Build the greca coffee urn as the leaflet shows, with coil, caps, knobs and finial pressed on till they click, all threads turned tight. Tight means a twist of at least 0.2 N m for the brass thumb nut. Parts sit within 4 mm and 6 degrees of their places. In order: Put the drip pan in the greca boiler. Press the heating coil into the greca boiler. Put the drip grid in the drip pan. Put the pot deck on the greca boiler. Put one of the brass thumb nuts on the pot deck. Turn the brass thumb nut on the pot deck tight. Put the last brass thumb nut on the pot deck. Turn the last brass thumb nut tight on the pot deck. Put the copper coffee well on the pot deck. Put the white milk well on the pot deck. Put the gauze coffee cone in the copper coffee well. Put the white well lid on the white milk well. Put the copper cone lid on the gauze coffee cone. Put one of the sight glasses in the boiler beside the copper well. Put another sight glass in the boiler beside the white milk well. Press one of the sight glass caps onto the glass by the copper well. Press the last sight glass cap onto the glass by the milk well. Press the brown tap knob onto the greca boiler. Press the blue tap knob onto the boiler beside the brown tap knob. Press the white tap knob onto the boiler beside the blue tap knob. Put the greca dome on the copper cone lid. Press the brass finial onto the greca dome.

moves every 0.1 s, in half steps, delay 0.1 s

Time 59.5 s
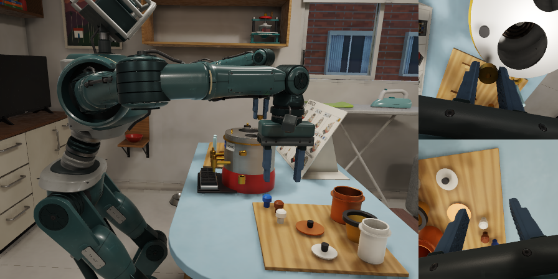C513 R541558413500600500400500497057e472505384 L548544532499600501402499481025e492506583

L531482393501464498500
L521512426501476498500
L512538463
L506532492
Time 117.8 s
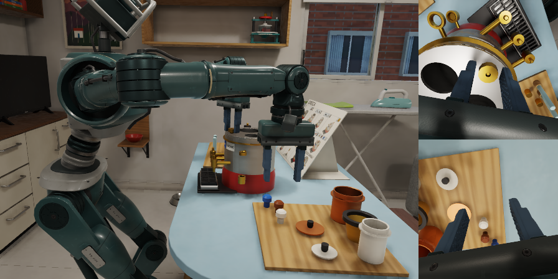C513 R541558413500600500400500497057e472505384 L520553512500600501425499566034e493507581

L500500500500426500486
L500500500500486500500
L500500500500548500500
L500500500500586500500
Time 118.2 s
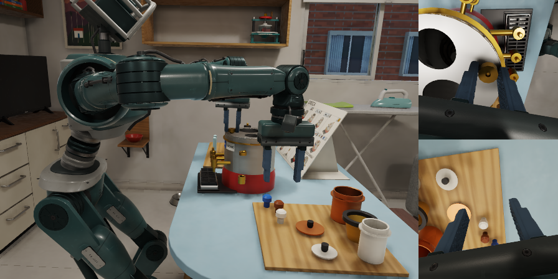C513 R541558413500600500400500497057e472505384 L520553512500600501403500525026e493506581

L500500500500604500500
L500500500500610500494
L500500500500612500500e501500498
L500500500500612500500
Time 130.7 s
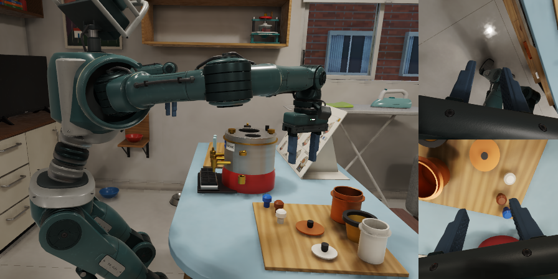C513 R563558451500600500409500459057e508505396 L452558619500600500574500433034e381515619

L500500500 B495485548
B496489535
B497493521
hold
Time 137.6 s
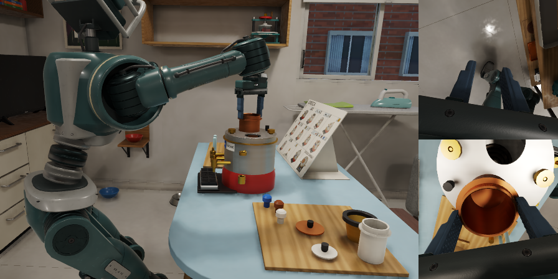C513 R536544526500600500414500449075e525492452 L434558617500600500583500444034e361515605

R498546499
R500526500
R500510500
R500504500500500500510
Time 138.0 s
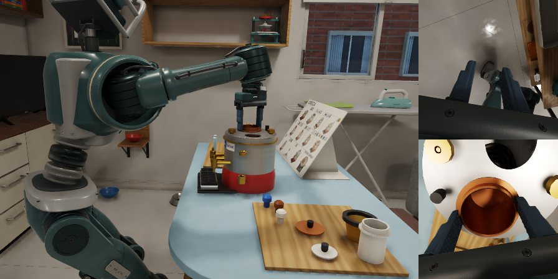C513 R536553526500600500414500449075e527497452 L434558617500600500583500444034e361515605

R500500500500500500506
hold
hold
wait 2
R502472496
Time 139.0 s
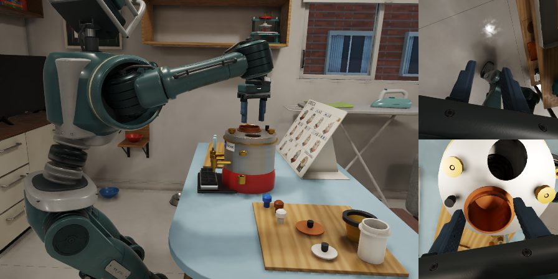C513 R538545522500600500414500449067e527494447 L434559617500600500583500444034e361515605

R552512387
R552520385500500500500e493514401
R551520384
R551518384
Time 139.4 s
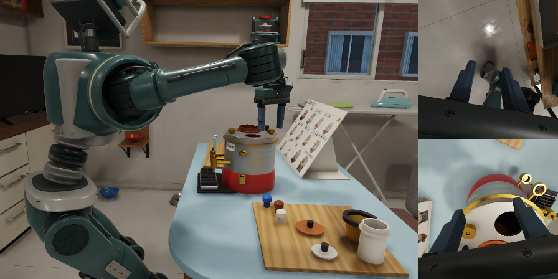C513 R551547495500600501414501449067e527497426 L434559617500600500583500444034e361515605

R550518386
R549520388
R550520386
R551518384
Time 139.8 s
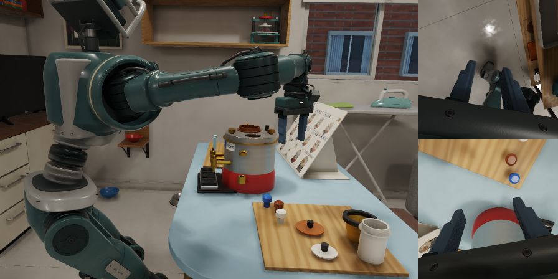C513 R561551473500600502414501449067e523502407 L434558617500600500583500444034e361515605

R550518386
R551518389e475514456
R552518387e478510464
R549518388e484506474
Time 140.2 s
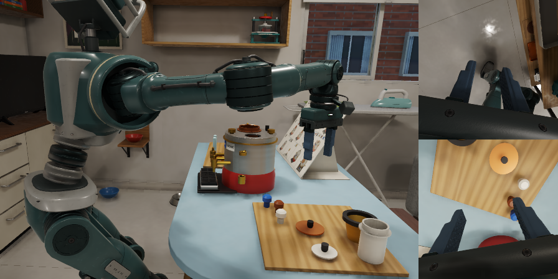C513 R574556445500600502414501449067e517506396 L434558617500600500583500444034e361515605

R550520386e486512479
R550520386e496508491
R548526390
R544542403
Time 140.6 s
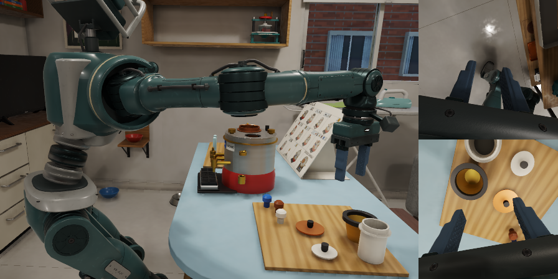C513 R585560420500600502414501449067e515508392 L434559617500600500583500444034e361515605

R536562418
R525566445
R512556475
R504532493
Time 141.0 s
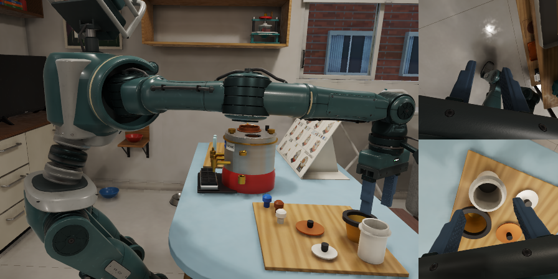C513 R592572405501600502414501449067e517512394 L434558617500600500583500444034e361515605

R502510501500500500500
R501500503
hold
R500502500
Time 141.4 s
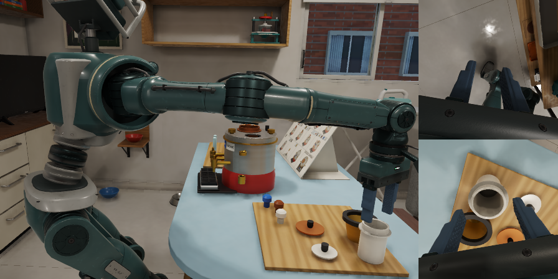C513 R592575405501600502414502449067e517513395 L434558617500600500583500444034e361515605

R500514500
R500528500
R500532500
R500528500
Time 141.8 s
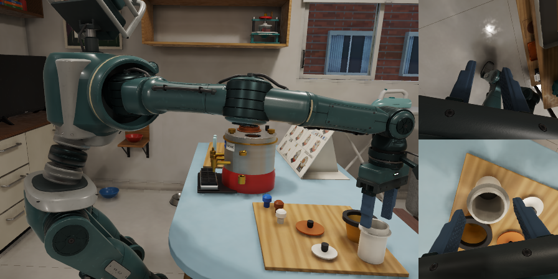C513 R592579405501600502414501449067e517514395 L434558617500600500583500444034e361515605

R500516500
R500506500
hold
R500500500500500500482
hold
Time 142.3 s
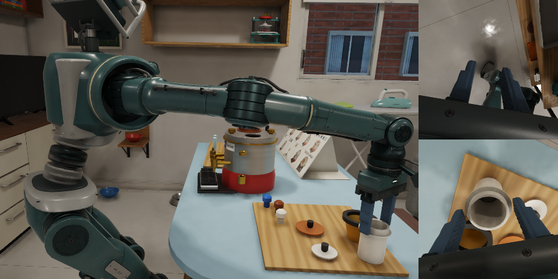C513 R592582405501600502414502449067e518515395 L434558617500600500583500444034e361515605

hold
hold
hold
hold
R500472500
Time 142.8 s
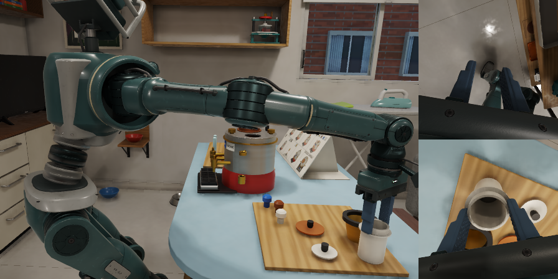C513 R592582405501600502414502449052e518515395 L434558617500600500583500444034e361515605

R500442500
R499410502
R496390507
R486390529
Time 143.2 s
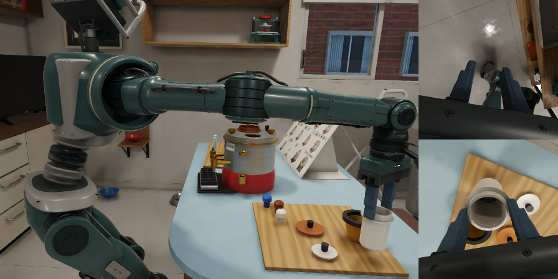C513 R592571405501600502414502449052e517512394 L434558617500600500583500444034e361515605

R473402554
R462424577
R451444594500502500500e491482491
R445462602
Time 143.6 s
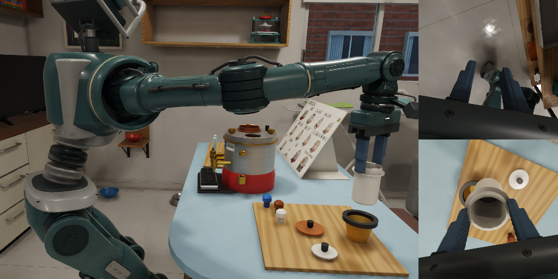C513 R586549415501600501414502449052e515507392 L434558617500600500583500444034e361515605

R445472607
R444476608
R443476610
R444476608
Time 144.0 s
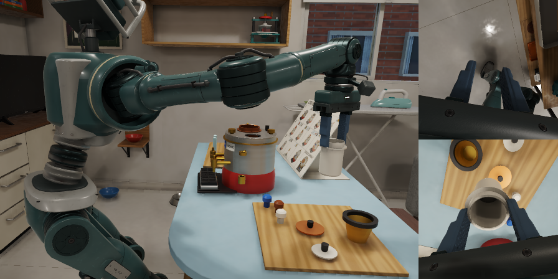C513 R574542438501600501414501450052e515504393 L434558617500600500583500444034e361515605

R444476608e518474536
R443476610e519470543
R442476607e519472547
R442476607e521472557
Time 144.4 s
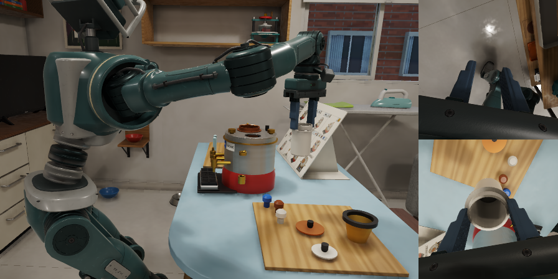C513 R561537461500600501413501450052e519499401 L434558617500600500583500444034e361515605

R445476607e520470563
R444476608e518470572
R445476607e514470576
R443476606e511472581
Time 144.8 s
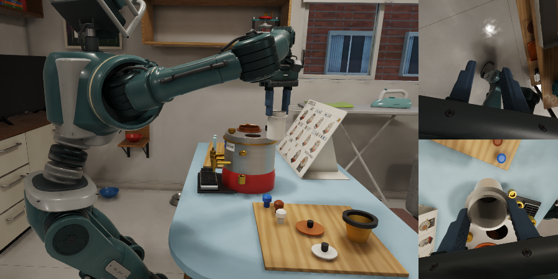C513 R549532484500600501413500450052e523493415 L434558617500600500583500444034e361515605

R447480597e506474579
R464502569
R481524538502498501500
R494522513
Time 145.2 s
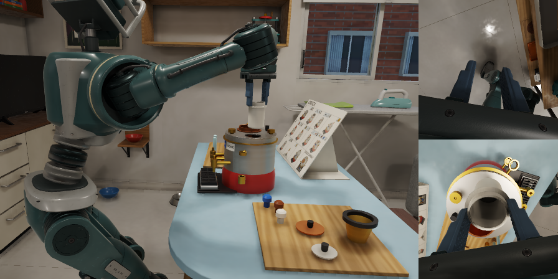C513 R538529504500600500413500450052e525488431 L434559617500600500583500444034e361515605

hold
hold
R500500500
R500500500
R500506500
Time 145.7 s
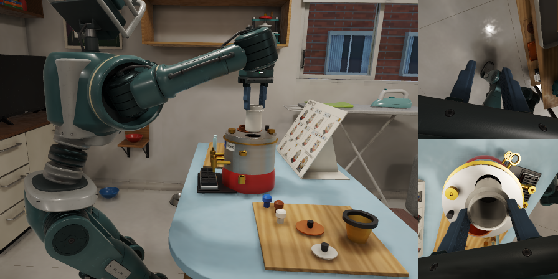C513 R537532506499600501414500449052e525489432 L434558617500600500583500444034e361515605

R500518500
R501524498
R501522498
R500528500
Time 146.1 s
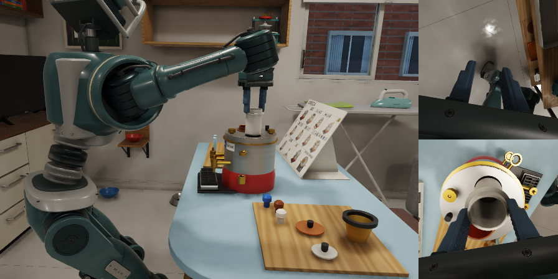C513 R537535506499600501414500449052e526490432 L434558617500600500583500444034e361515605

R500546500
R500560500
R500564500
R500554500
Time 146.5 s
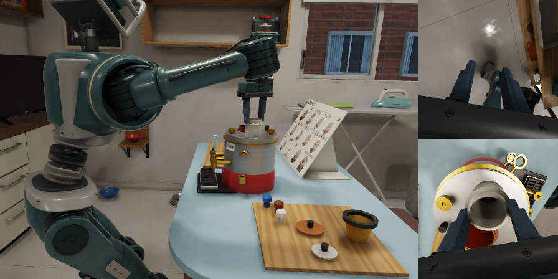C513 R537545506499600501414500449052e527494431 L434558617500600500583500444034e361515605

R500536500e502506501
R500520500
hold
R500502500498500499510
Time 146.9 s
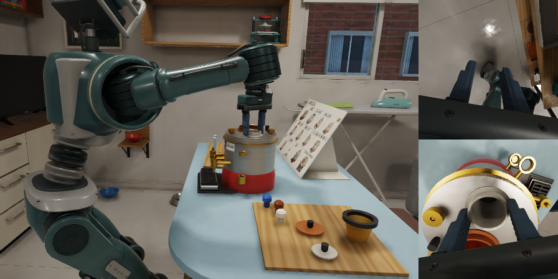C513 R537553506499600501414500449052e528497431 L434558617500600500583500444034e361515605

R500502500498500499507
hold
hold
hold
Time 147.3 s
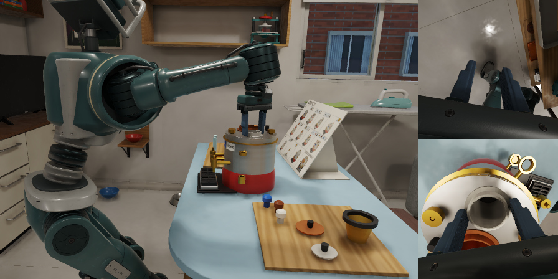C513 R537553506500600500414500449059e528497431 L434558617500600500583500444034e361515605

hold
R504476493
R514456480500500500533
R537478447
R558516415
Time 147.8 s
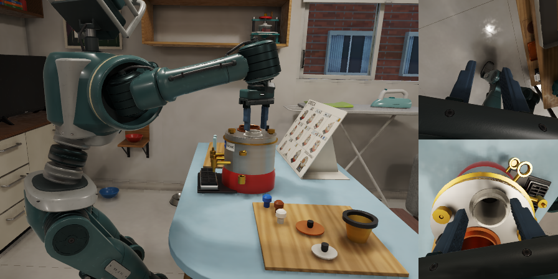C513 R539548503500600500414500449064e527495429 L434558617500600500583500444034e361515605

R569536398
R571540397
R570538401
R569538398e480520441
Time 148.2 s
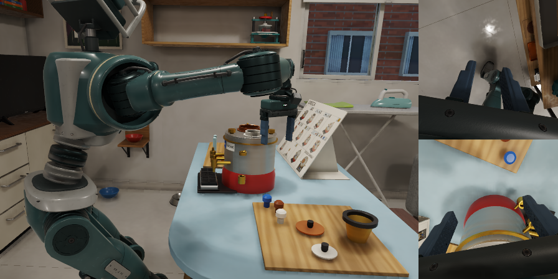C513 R554555481500600501414500449092e525501414 L434558617500600500583500444034e361515605

R569540396
R570538399
R570538401
R569538398
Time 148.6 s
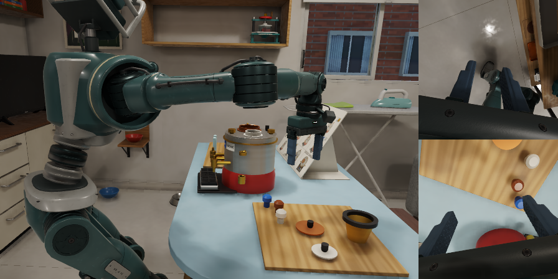C513 R570564459500600501414500449092e521506403 L434558617500600500583500444034e361515605

R569538398
R569540398
R567538401e505510507
R563538409e511508519
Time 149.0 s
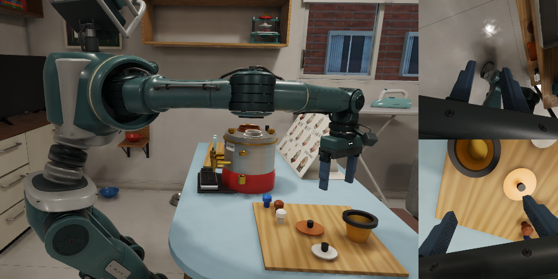C513 R585572437500600501414501449092e520511399 L434558617500600500583500444034e361515605

R546542434
R525542463
R511526487
hold
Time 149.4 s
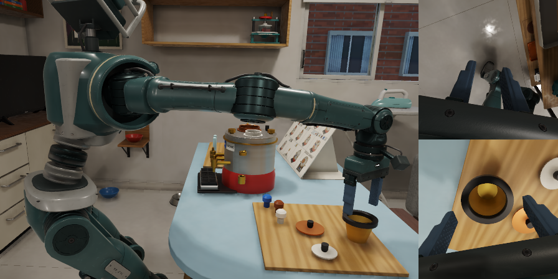C513 R594581425500600501414501449092e522513403 L434558617500600500583500444034e361515605

R501500503
hold
R499504502
R499518502
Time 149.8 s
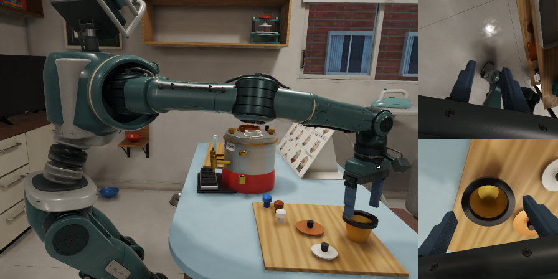C513 R594581425501600501414501449092e522514403 L434558617500600500583500444034e361515605

R500532500
R502536501
R500532500
R500518500
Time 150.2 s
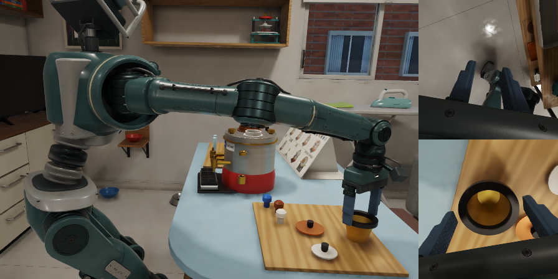C513 R594588425501600501414501449092e523516404 L434558617500600500583500444034e361515605

hold
hold
R500500500502500501484
hold
hold
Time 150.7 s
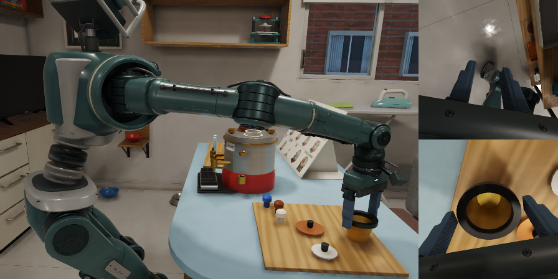C513 R594589425501600502414501450091e523517405 L434558617500600500583500444034e361515605

hold
hold
hold
R496474507
R493446514
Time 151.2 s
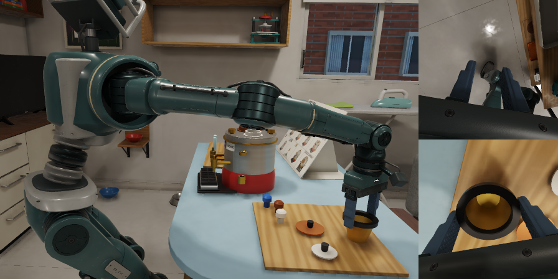C513 R594589425500600502414501450079e523517405 L434558617500600500583500444034e361515605

R483420530
R474406547
R464410569
R455428582500498500500
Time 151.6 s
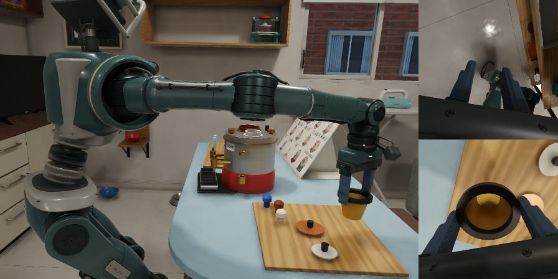C513 R590573431501600502414502449079e521511401 L434558617500600500583500444034e361515605

R452440592500496500500
R449446598500496500500e508472520
R447450599499496502500
R445448598501496503500
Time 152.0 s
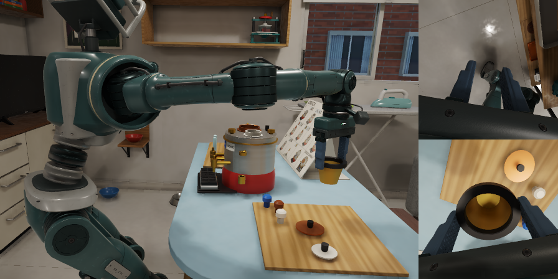C513 R580559451501600501415502447079e521506402 L434558617500600500583500444034e361515605

R446448600502496501500
R447450599502496501500
R446450600500496500500
R447450599500496500500e511464559
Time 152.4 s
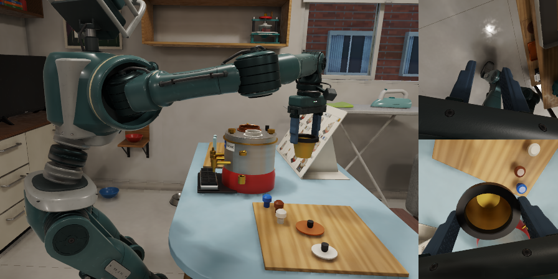C513 R567548472500600501417501445079e524501410 L434558617500600500583500444034e361515605

R447448599502496501500
R447448599502496501500
R447450599500496500500
R447450597500496500500
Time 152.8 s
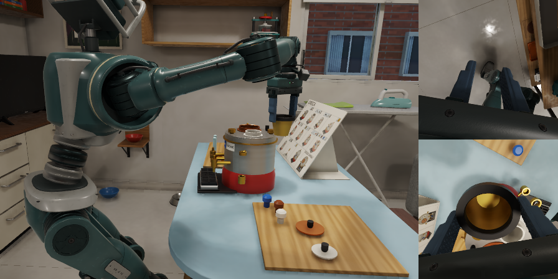C513 R557538490500600501418501443079e526493424 L434558617500600500583500444034e361515605

R445450598502496501500
R445456598502496501500e487466585
R449488593500496500500
R455522581500496500500
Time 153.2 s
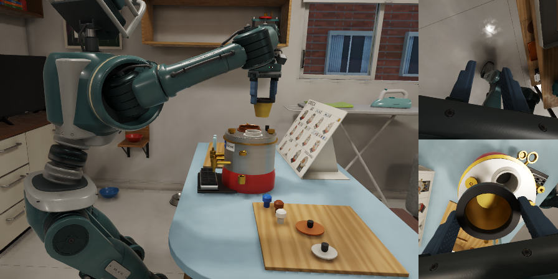C513 R543527514499600501420500440079e525487442 L434558617500600500583500444034e361515605

R472544551
R488546525
R496530507
hold
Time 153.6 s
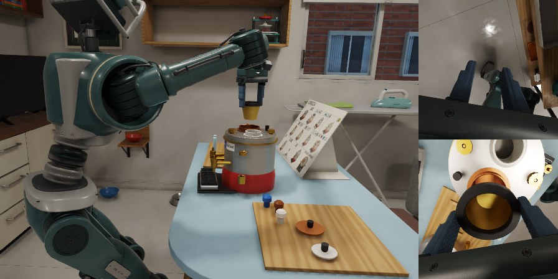C513 R537534526499600501421500439079e524488452 L434558617500600500583500444034e361515605

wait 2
R500500500
R500502500
R500512500
R501524498
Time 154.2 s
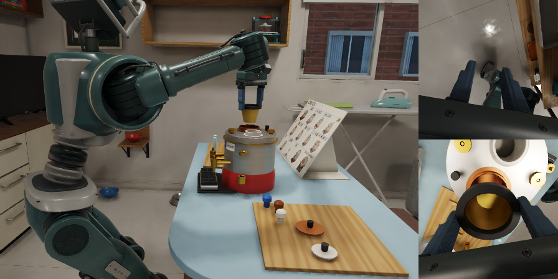C513 R536535527499600501421500439079e524489452 L434558617500600500583500444034e361515605

R501524498
R500520500
R500526500
R500538500
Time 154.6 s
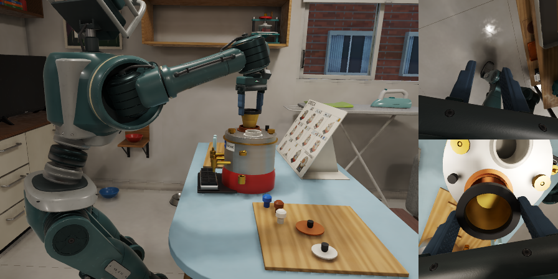C513 R536540527499600501421500439079e525491452 L434558617500600500583500444034e361515605

R500546500
R500544500
R500534500
R500520500
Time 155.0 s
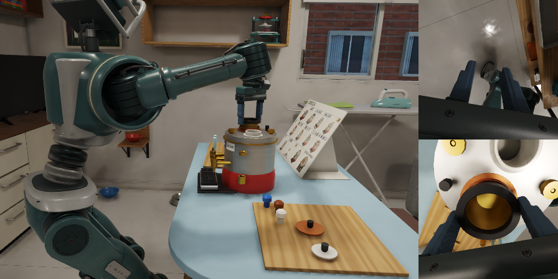C513 R536549527499600501421500439079e526495451 L434558617500600500583500444034e361515605

R500508500
R500502500500500500510
R500500500500500500507
hold
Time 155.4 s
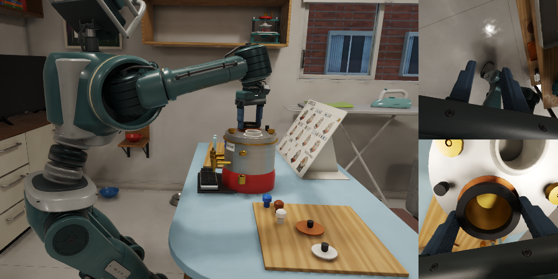C513 R536552527499600501421500439085e527497451 L434558617500600500583500444034e361515605

hold
hold
hold
R500474496
R502450487500500500460
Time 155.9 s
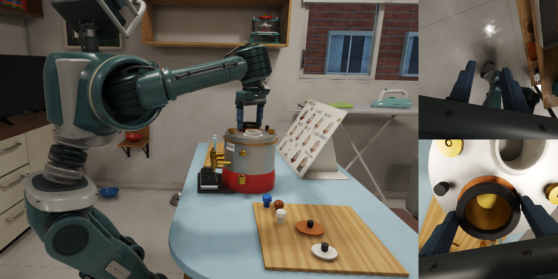C513 R536551526499600501421500439086e527497451 L434558617500600500583500444034e361515605

R512450454501500498460e499472457
R520472419500500500460
R527500395500500500460
R529522387500500500467
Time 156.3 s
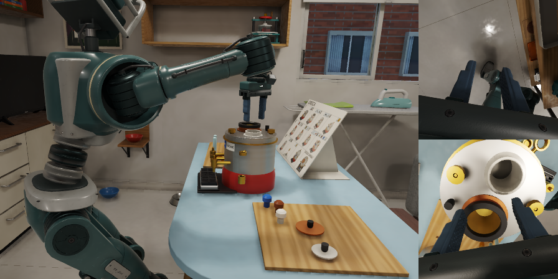C513 R540543514500600502421501439059e527492442 L434558617500600500583500444034e361515605

R530532385
R527534386
R528534385
R527532386e472522408
